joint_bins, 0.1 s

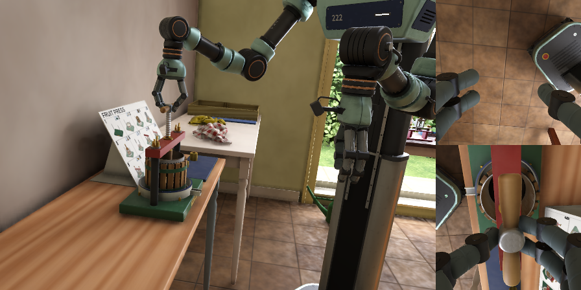R joints 24 18 87 17 -110 44, 532 -355 1079, 2 -1 -100, 70 -71 2, 13, tips 0 -15 145, 12 15 146, -12 15 146. L joints 7 -6 106 -6 -113 45, 444 211 1040, 0 0 -100, -68 -73 0, 56, tips 0 38 145, 12 -36 147, -12 -36 147. Torso joints 945. Base. Camera 1022 540 1228, -59 -76 -25, -80 60 7

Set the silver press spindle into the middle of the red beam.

128 128 127 127 129 128 0 128 128 128 128 128 128 128 128 128 128 128 127 128 128 128 115 128 128 128 128 128 128 128 128 128 128 128 128 128
